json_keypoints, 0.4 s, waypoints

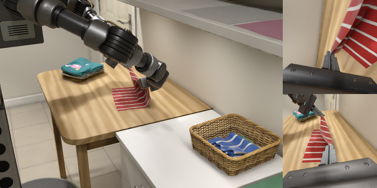R 561 -209 127, 20 85 -48, 98 -13 17, 2. L 576 55 125, 72 1 -69, -69 3 -72, 2. Camera -36 -1467 691, 37 83 -40, 91 -42 -2
{"right": {"points": [537.6, -311.0, 184.8, 550.8, -207.2, 125.0, 572.1, -210.1, 128.7]}, "left": {"points": [488.9, 54.2, 208.3, 568.1, 55.3, 117.5, 583.2, 54.6, 133.4]}}

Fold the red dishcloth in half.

{"right": {"points": [493.9, -303.3, 181.5, 517.3, -202.5, 119.9, 536.4, -205.8, 124.9]}, "left": {"points": [482.4, 64.8, 204.8, 556.2, 64.2, 109.6, 570.7, 61.0, 123.0]}}
